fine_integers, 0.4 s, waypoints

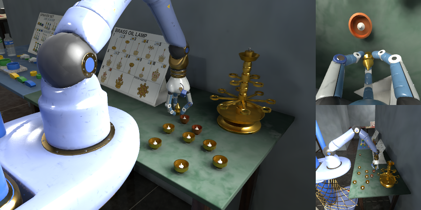R 553 56 16, 1 0 -100, -27 96 0, 20, tips 0 -19 146, 16 9 146, -15 8 146. Base. Camera -232 -447 500, 71 54 -44, 61 -80 0
55305,5552,1632,-4209,31073,-14,1961,0,-1854,14576,1580,887,14580,-1456,830,14600,0,0,0

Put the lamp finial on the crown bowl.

55628,4467,7363,-4415,31019,-12,461,0,-207,13763,-594,-300,13286,770,-458,13160,20,13,0
